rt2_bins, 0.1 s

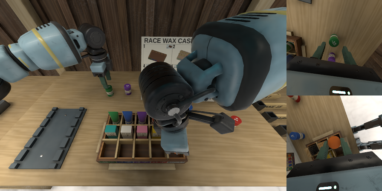R 320 -107 117, -6 -37 -93, -99 17 -1, 39. L 616 179 92, 0 0 -100, 100 0 0, 54. Base. Head 0 47. Camera 215 0 423, 68 0 -73, 0 -100 0

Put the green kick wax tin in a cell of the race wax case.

0 128 128 125 128 129 127 172 128 129 125 128 128 128 129 128 128 128 128 128
